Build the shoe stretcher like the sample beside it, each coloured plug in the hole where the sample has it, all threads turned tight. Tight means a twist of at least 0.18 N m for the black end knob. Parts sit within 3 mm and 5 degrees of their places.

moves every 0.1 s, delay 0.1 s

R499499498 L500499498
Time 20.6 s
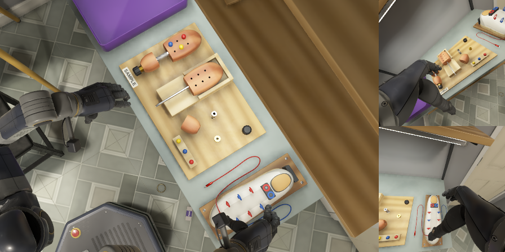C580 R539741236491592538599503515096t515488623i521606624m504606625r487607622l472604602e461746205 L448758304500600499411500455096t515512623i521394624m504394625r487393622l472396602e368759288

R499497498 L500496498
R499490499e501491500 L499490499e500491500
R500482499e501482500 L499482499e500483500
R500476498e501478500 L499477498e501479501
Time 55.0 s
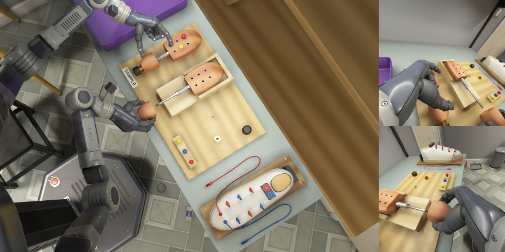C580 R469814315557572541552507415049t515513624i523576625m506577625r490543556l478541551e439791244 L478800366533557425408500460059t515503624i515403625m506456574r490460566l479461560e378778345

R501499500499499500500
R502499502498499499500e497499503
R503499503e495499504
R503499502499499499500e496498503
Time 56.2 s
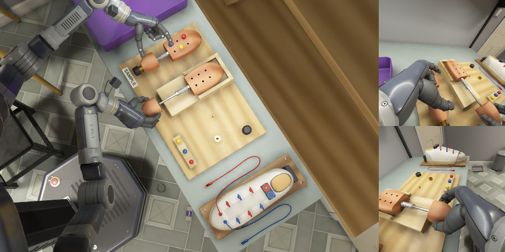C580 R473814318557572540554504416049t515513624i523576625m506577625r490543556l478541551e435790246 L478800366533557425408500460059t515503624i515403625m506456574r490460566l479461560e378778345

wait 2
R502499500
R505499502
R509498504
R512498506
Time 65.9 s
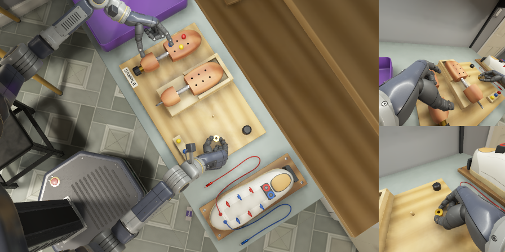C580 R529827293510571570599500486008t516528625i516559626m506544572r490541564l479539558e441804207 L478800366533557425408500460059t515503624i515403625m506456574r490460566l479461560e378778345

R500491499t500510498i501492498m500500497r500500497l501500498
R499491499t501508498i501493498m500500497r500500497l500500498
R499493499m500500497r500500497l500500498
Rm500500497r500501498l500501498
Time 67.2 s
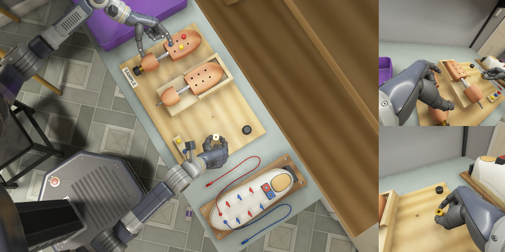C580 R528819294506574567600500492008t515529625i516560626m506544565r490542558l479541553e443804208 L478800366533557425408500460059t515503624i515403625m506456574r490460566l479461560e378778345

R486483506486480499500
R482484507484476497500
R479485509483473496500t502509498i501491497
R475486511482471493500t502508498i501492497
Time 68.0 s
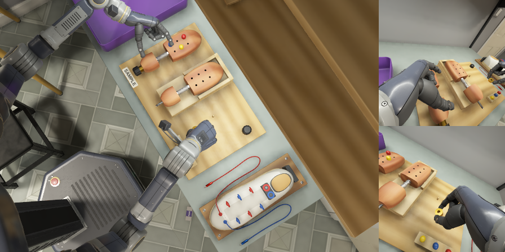C580 R509808301487598517578499562008t517529625i516560626m506544565r490542558l479541553e458798218 L478800366533557425408500460059t515503624i515403625m506456574r490460566l479461560e378778345

R466496512487468483500
R466497512490468481500m500500501
R466499511492468480500l500499501
R465501511494468479500e498503494
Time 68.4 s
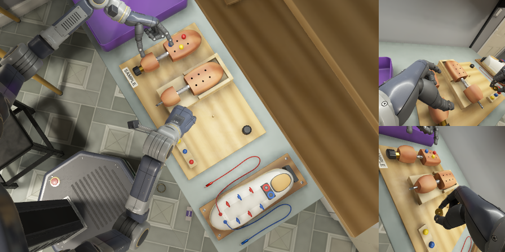C580 R495806306512599496539499592008t516529625i515560626m506544565r490542557l478542552e460796221 L478800366533557425408500460059t515503624i515403625m506456574r490460566l479461560e378778345

R466503510497468479500
R468505509500470479500t501509498i502491497
R470507508502471480500t501510497i502489496m500500499l501501499
R474509507504473483500t501512497i502488496m500500498r500500499
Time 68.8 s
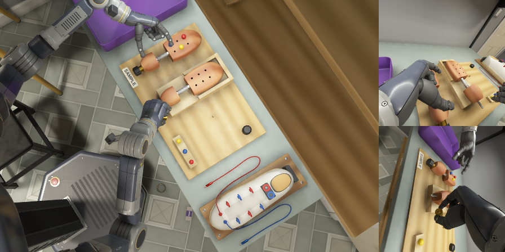C580 R481807311544590504491500600008t516529625i516560626m506544565r490542557l478541553e457799217 L478800366533557425408500460059t515503624i515403625m506456574r490460566l479461560e378778345

R479510507505476485500t501510498i501490497l500501499
R484513507505481487500t501512497i502489496r500501499l500500499
R490515506505485491500t500508498i501492498
R494514505503490495500m500500501l501500500
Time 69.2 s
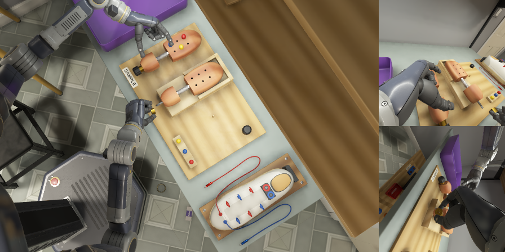C580 R472811316559576528456500590008t517529625i516559626m507544564r490543557l478542552e450802209 L478800366533557425408500460059t515503624i515403625m506456574r490460566l479461560e378778345

R498510503502495497500r500499501
R499505501l500500501
hold
hold
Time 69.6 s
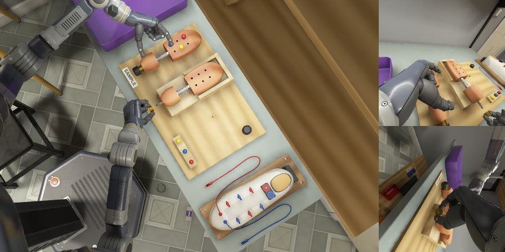C580 R471816318560571537447500585008t516529625i516560626m507544564r490542557l478542552e448803206 L478800366533557425408500460059t515503624i515403625m506456574r490460566l479461560e378778345

hold
hold
hold
R501499498
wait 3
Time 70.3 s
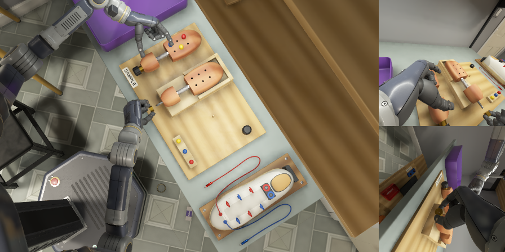C580 R471816318559572537448500585008t516529625i516560626m507544564r490542557l478542552e448803206 L478800366533557425408500460059t515503624i515403625m506456574r490460566l479461560e378778345

R500500500500499499500
R501500501501498498500
R503499501502497498500
R504499501
R504499502501499499500
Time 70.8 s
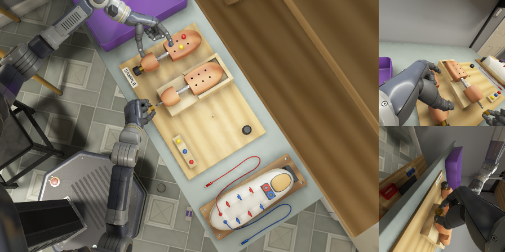C580 R472816319560570539445500584008t516529625i516560626m507544564r490542557l478542552e448803206 L478800366533557425408500460059t515503624i515403625m506456574r490460566l479461560e378778345

R504499502500499499500
R505499502
R505499501
R504500501
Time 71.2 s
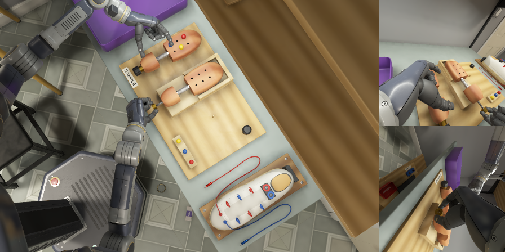C580 R474816320560569540444501583008t516529625i516560626m507544564r490542557l478542552e450802207 L478800366533557425408500460059t515503624i515403625m506456574r490460566l479461560e378778345

R504500502
R505499502
R505499502
R504499501
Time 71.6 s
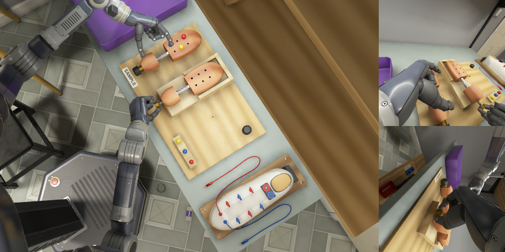C580 R476816321560569540444501583008t516529625i516560626m507544564r490542557l478542552e451802208 L478800366533557425408500460059t515503624i515403625m506456574r490460566l479461560e378778345

R504499501
R504499502
R504499502
hold
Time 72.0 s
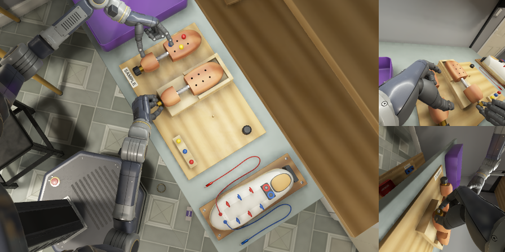C580 R478816323560569540444501583008t516529625i516560626m507544564r490542557l478542552e453801209 L478800366533557425408500460059t515503624i515403625m506456574r490460566l479461560e378778345

R501499499
hold
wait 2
R500500499t500506499i501494498m500500502r500500501
Rt499496501i500507501m499498512l501499501
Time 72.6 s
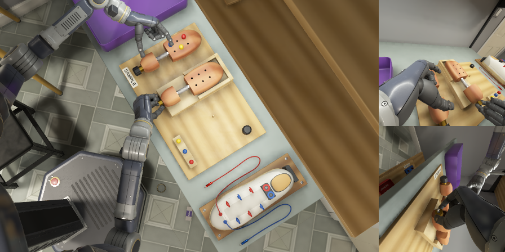C580 R479816323560569540444501583008t516529625i516560626m507544564r490542557l478542552e454801209 L478800366533557425408500460059t515503624i515403625m506456574r490460566l479461560e378778345

Rt499482502i503526502m498507537r500500502
Rt499467500i506538500m498540555r500499505l501499503
Rt499465498i507534498m499556547r500499504l500499503
Rt500476496i506520496m501553522
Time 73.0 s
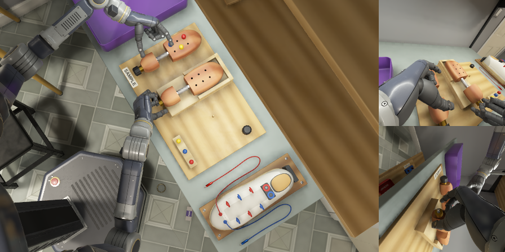C580 R479816323560569540444501583057t515505627i519591628m504563615r490541561l479540554e454801209 L478800366533557425408500460059t515503624i515403625m506456574r490460566l479461560e378778345

Ri503510497m502526504r500500502l500500502
Rm502513499r500500502l500500502
hold
R499498498t500507501i500493501m500496499r500499503l501499503
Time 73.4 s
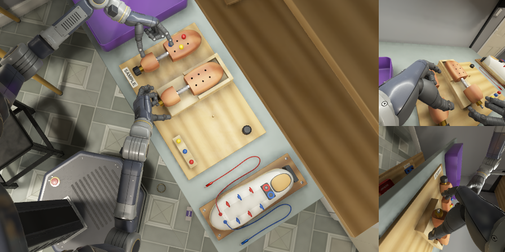C580 R479816323560569540444501583096t515489623i524605624m506604626r490541564l478540557e454801209 L478800366533557425408500460059t515503624i515403625m506456574r490460566l479461560e378778345

R498494497t500516501i500484501m500488500r500499502
R499488496501501501500t500516501i500485501m500488500
R506478494501503504500t500512500i500489500m500487500
R515472492500506507500m500495500
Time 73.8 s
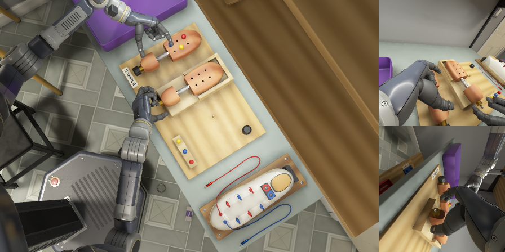C580 R479812322560570540445499584073t515504624i524590625m506594625r490540566l479539560e454801209 L478800366533557425408500460059t515503624i515403625m506456574r490460566l479461560e378778345

R529473490500509511500i500497500m500495500
R542478488500512514500m500497500
R551486486500513515500
R556493485500514516500
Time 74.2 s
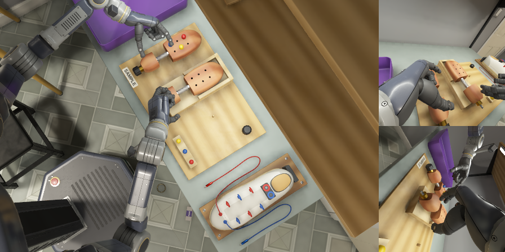C580 R493802318552580531459491591064t515508624i524586625m506587625r490540566l479539560e461798213 L478800366533557425408500460059t515503624i515403625m506456574r490460566l479461560e378778345

R557499485500514516500
R556502486501513515500
R556505486501513515500
R556508485500513515500
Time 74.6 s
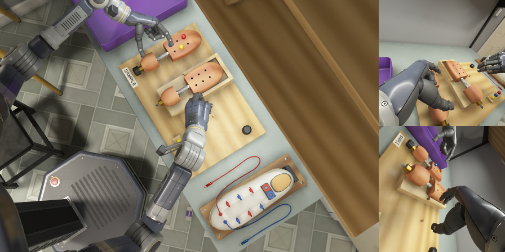C580 R518803311536591522482483597063t515508624i524586625m506586625r490540566l479539560e470793215 L478800366533557425408500460059t515503624i515403625m506456574r490460566l479461560e378778345

R554510485500513515500
R550511486501513514500
R544513488501512512500
R539516489500510511500
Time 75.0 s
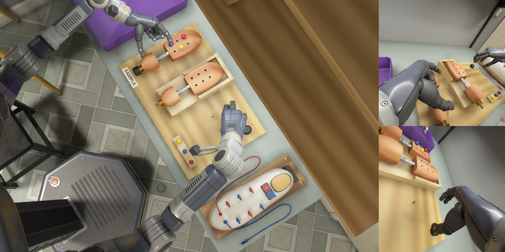C580 R541808306518597517506481598063t515508624i524586625m506586625r490540566l479539560e480785218 L478800366533557425408500460059t515503624i515403625m506456574r490460566l479461560e378778345

R532517491500509510500
R525517493500508508500
R516513495500505506500
R509508497500503503500
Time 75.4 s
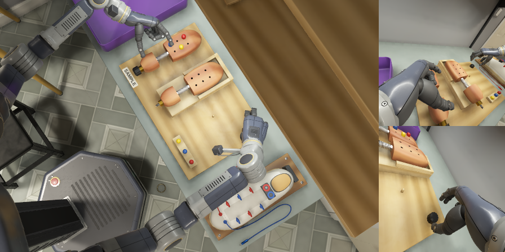C580 R554816302505599516521484596063t515508624i524586625m506586625r490540566l479539560e487777222 L478800366533557425408500460059t515503624i515403625m506456574r490460566l479461560e378779345

R503503498500502501500
hold
hold
hold
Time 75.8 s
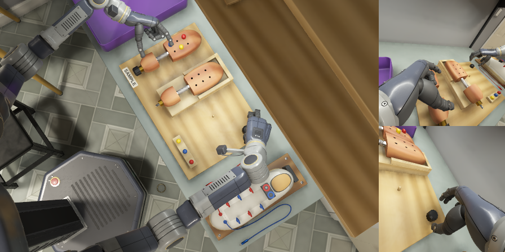C580 R555817302503599516523484596063t515508624i524586625m506586625r490540566l479539560e488775223 L478800366533557425408500460059t515503624i515403625m506456574r490460566l479461560e377779345

hold
R499501499t500505500i500495500m500495500
R499503498
R498506498t500505500i500495500m500495500
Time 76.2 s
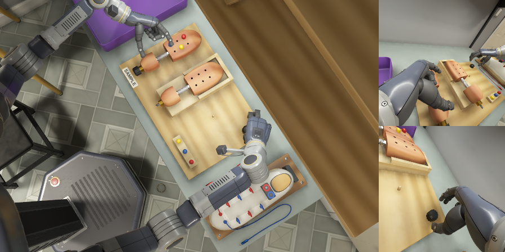C580 R555818302504599516523484596059t515510624i524583625m506583625r490540566l479539560e488775223 L478800366533557425408500460059t515503624i515403625m506456574r490460566l479461560e378779345

R498508498500500499500t500505500i500495500m500495500
R498509498i500495500m500495500
R499510499t500504500i500495500m500495500
R499510499t500504500i500495500m500495500
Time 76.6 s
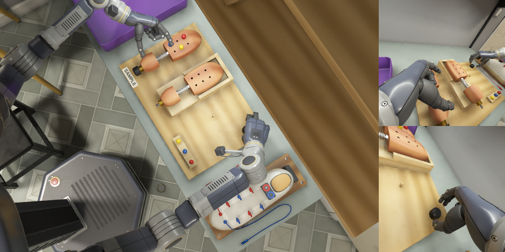C580 R555822302504599515523484596047t515515624i524577625m506577625r490540566l479539560e487776223 L478800366533557425408500460059t515503624i515403625m506456574r490460566l479461560e378778345

R499509499t500504500i500495500m500495500
R499506499t499504500i500495500m500495500
R500503499t499504500i500495500m500495500
Rt500504500i500495500m500495500
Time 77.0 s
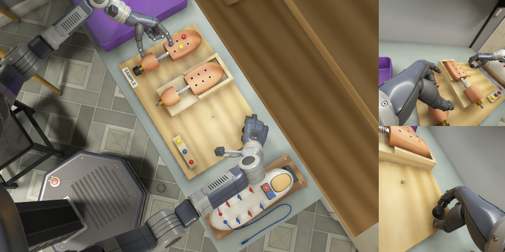C580 R555825302504599515523484596036t515520624i524571625m506571625r490540566l479539560e487776223 L478800366533557425408500460059t515503624i515403625m506456574r490460566l479461560e378778345

Rt500504500i500495500m500495500
R499500499t500504500i500495500m500495500
Rt500505500i500494500m500495500
Rt500501500i500497500m500495500
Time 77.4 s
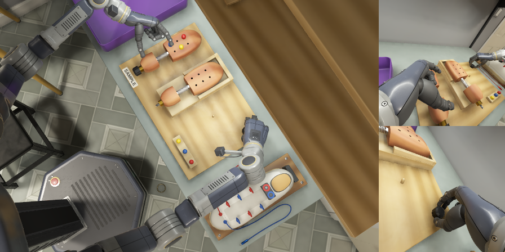C580 R555825302505599515523484596028t515522625i524566626m506565625r490540566l479539560e487776224 L478800366533557425408500460059t515503624i515403625m506456574r490460566l479461560e378778345

Rt500502500m500499500
Rt500507499i499497499m500498499r500500499l500500499
Rt501512497i499495498m500497498r500500497l500500497
R499498498t501514497i499494498m500495498l501500497
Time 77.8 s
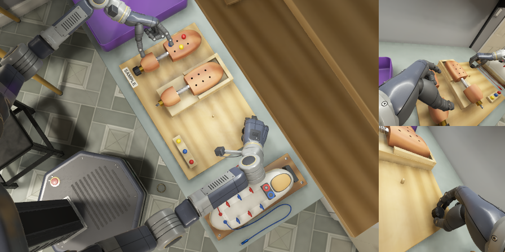C580 R555825302505599515523484596026t515523625i524564626m506564625r490540566l479539559e487776224 L478800366533557425408500460059t515503624i515403625m506456574r490460566l479461560e378778345

R499496499r500500497
R499493499i499492498m500494498r500500497l501501497
R499491499
R499492499r500500497l500500498
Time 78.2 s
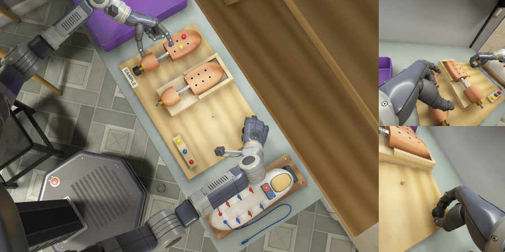C580 R555824302505599515523484596025t515524624i524564625m506563625r490540562l479539555e487777223 L478800366533557425408500460059t515503624i515403625m506456574r490460566l479461560e378778345

R499493499i499493498r500500497l500500498
R500495499
hold
Rt501513497r499501498l500501498
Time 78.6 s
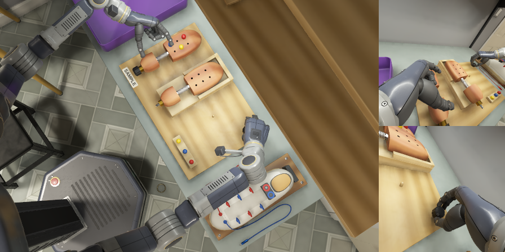C580 R555822302505599515523484596025t515524624i524564625m506563625r491540559l479540553e487776223 L478800366533557425408500460059t515503624i515403625m506456574r490460566l479461560e378778345

hold
hold
Rr500501499l500501499
hold
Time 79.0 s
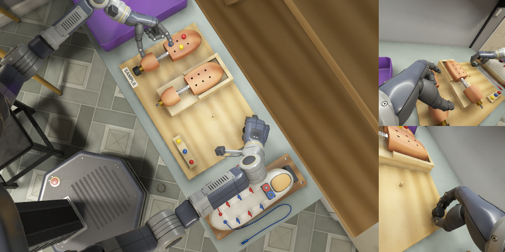C580 R555822302505599515523484596025t515524624i524564625m506563625r490541557l479541551e487776223 L478800366533557425408500460059t515503624i515403625m506456574r490460566l479461560e378778345

R498499499
Rr500502499
hold
hold
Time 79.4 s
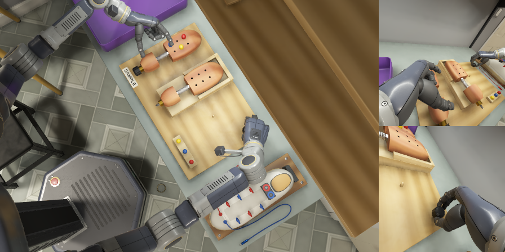C580 R555822302505599515523484596025t515524624i524564625m506563625r490542556l478541551e487777223 L478800366533557425408500460059t515503624i515403625m506456574r490460566l479461560e378779345

hold
hold
hold
hold
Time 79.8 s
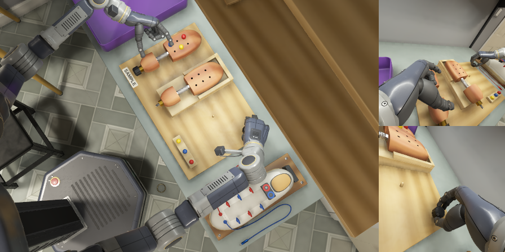C580 R555822302504599515523484596025t515524624i524564625m506563625r490543556l478541551e487777223 L478800366533557425408500460059t515503624i515403625m506456574r490460566l479461560e378778345

R499499498
R497498496 L500499498
R493497494 L501498497501499500500
R487496491 L503497494501499501500
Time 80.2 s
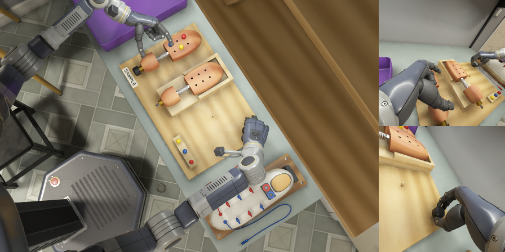C580 R554821301505599515523484596025t515524624i524564625m506563625r490543556l478541551e486777222 L478800366533557425408500460059t515503624i515403625m506456574r490460566l479461560e378779345

R480495488499499500500e490516484 L504496493501499501500
R473494488497496497500 L506495490502498501500
R467494491495493494500 L507495488502498502500
R464494494491487490500 L508495487502498502500
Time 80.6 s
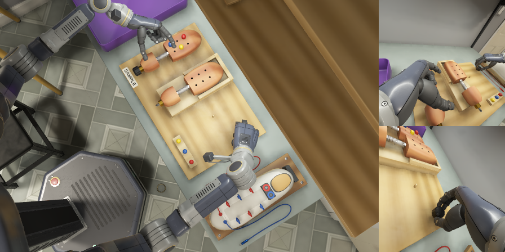C580 R545819296508599513519486597025t515524624i524564625m506563625r490543556l478541551e482785216 L480798363533560427409499458059t515503624i515403625m506456574r490460566l479461560e377779344

R463495497487481486500t502513497 L510496485503497502500
R462497499484477483500 L512497483503497502500
R461498501482475481500 L513497481503497503500e502498501
R462498502481475480500 L513498480503496503500e502498502
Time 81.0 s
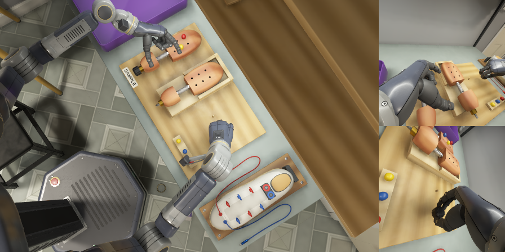C580 R529818295529596498488506599025t516524624i524564625m506563625r490543556l478541551e476790213 L485797356534564431411497454059t515503624i515403625m506456574r490460566l479461560e377780343

R462498502481475480500 L513499481503496503500
R461499502482475480500 L513501481503497503500
R462499503482475480500 L513503481504497502500
R462500503482474480500 L513506481504496502500
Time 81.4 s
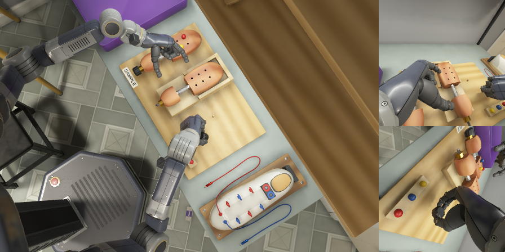C580 R513816296560579490460541582025t516524624i524564625m506563625r490543556l478541551e474791213 L492798349534569436414496449059t515503624i515403625m506456574r490460566l479461560e378780344

R463500503482475480500 L512507483503496503500
R463501504482475480500 L510508485503497503500
R464501505482475480500 L509508487503497502500
R464501505481475480500 L507508488502498502500e506498500
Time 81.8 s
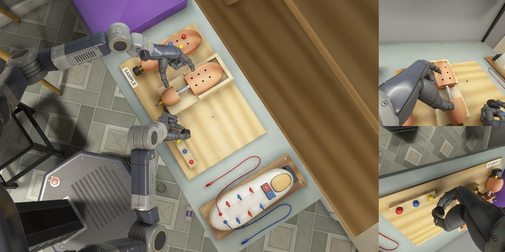C580 R498816298584554500452574547025t516524624i524564625m506563625r490543556l478541551e474791216 L497802342535573441417495444059t515503624i515403625m506456574r490460566l479461560e381781343

R465501506481475480500 L506507490502498502500
R466502507482475481500e504490520 L504507493502498501500
R467503508482475481500 L503506494501499501500
R470503512483476481500 L502504496501499501500
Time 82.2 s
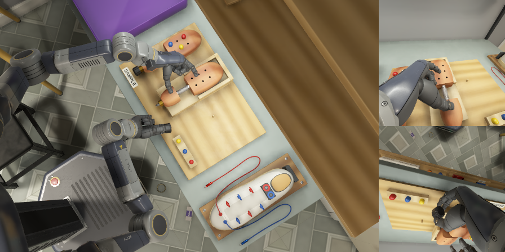C580 R483816302593529524469595507025t516524624i524564625m506563625r490543556l478541551e475787224 L499805338535575444419494442059t515503624i515403625m506456574r490460566l479461560e383781342

R472503516485479483500 L501502498
R477504520488484487500
R484504523492489491500
R491504519496494496500
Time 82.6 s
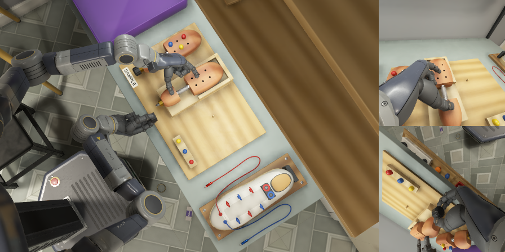C580 R472817312588514545494598480025t516524624i524564625m506563625r490543556l478541551e472783236 L500806338534576445419494441059t515503624i515403625m506456574r490460566l479461560e384781342

R497503513
R499501506 L500499498
hold
R500499499500499500500
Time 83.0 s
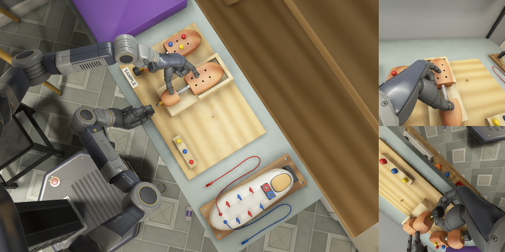C580 R470818317587514548497597478025t516524624i524564625m506563625r490543556l478541551e470781242 L500806338534576445419494441059t515503624i515403625m506456574r490460566l479461560e384781342

hold
hold
hold
hold
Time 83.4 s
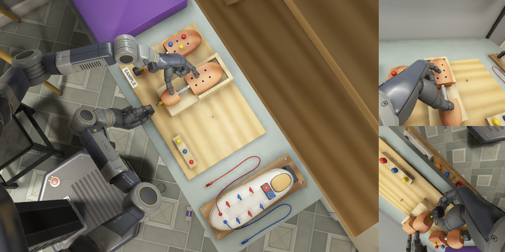C580 R470818317586514549497597478025t516524624i524564625m506563625r490543556l478541551e470780242 L500806338534576445419494441059t515503624i515403625m506456574r490460566l479461560e384781342

R501500498
hold
hold
R500499499
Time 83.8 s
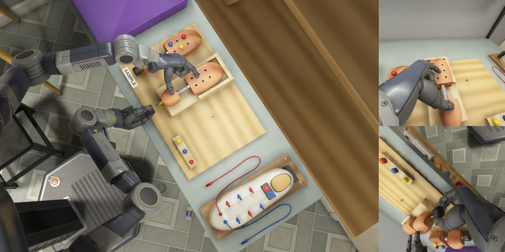C580 R470818317586514549497597478025t516524624i524564625m506563625r490543556l478541551e470781241 L500806338534576445419494441059t515503624i515403625m506456574r490460566l479461560e384781342

hold
hold
L499501499
L499504499
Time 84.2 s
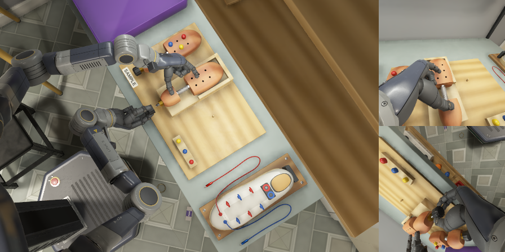C580 R470818317586514549497597478025t516524624i524564625m506563625r490543556l478541551e470781241 L500806338534576445419494441059t515504624i515403625m506456574r490460566l479461560e384781342

L500506498
L500508498
L500509498t495499500
L500510498t492497500
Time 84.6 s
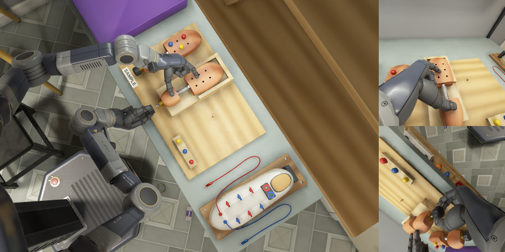C580 R470818317586514549497597478025t516524624i524564625m506563625r490543556l478541551e470781241 L500808338534575444419493441062t522507624i515403625m506456574r490460566l479461560e384782341

L500511498t490496500
L499512498t488495501i499500500
L499513498t485493501
Lt483493501i498500500
